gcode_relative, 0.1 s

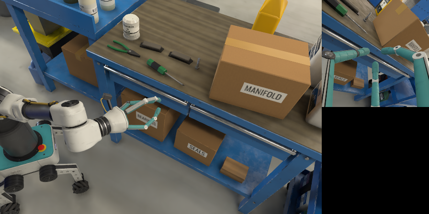R 621 -350 242, 92 31 -22, 37 -89 26, 29, tips 0 -21 199, 18 10 200, -18 10 200. Base. Camera 413 -845 904, 26 56 -78, 93 -35 6

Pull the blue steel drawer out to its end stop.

G91 G1 X0.1 Y15.7 Z-16.0 A0.3 B-3.0 C2.6 S28.5
